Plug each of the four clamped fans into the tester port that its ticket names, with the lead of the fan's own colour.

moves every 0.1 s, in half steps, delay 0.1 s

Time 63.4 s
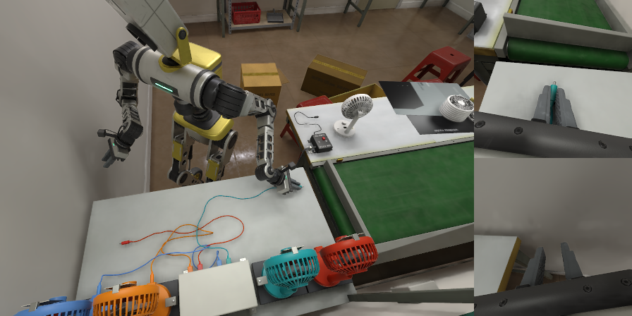C556 R361700376430562464454500589026e371682460 L577717358580560501501500400010e535666427

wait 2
R495500513500510500500 L497484493500510502500
R488498528500520498500 L491466484499518504500
R479498547500528498500 L466456463499526504500
R472498562500532498500e528504532 L437458445499530504500
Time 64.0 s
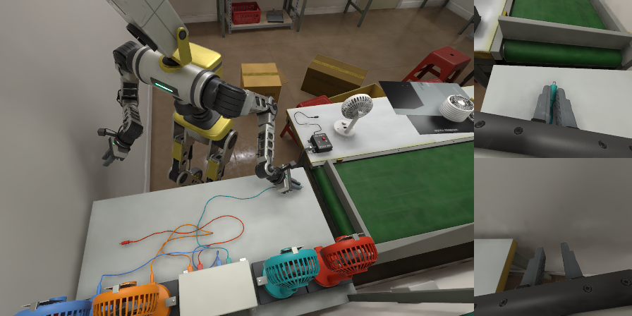C556 R360700379428562469461500592026e372683460 L576714357579561495495500400010e537663429

R470496570498534498500e549508542 L418468441499532504500
R472496572498534498500e559508540 L407478445499532504500
R470498570500534500500e565508533 L400486450497532504500
R473498564500534500500e567508521 L396490457497532504500
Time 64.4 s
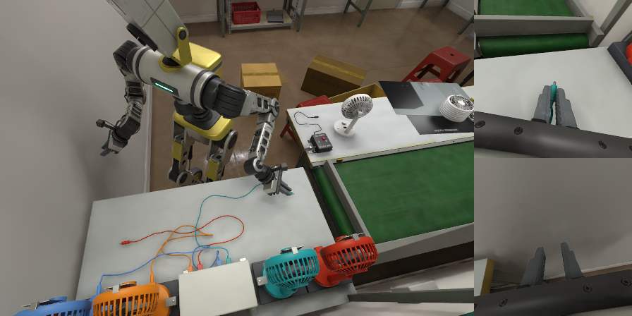C556 R354699393424563487484502599026e381684468 L559707345574564477471499404009e539664426

R480498549500530498500e562510504 L395492461499532506500
R488498530500524498500e551512490 L395494463499532506500
R495500513502514500500e529508489 L394494467499534504500
Re509504496 L392494471499534504500
